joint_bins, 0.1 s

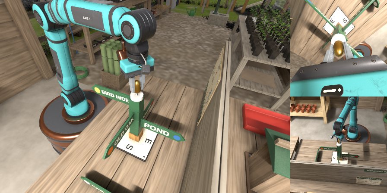R joints -3 6 81 0 93 -160, 710 39 356, 0 0 -100, -29 -96 0, 29. Camera 1012 -281 712, -46 57 -68, 75 66 5

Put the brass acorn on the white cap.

128 128 129 128 127 128 0
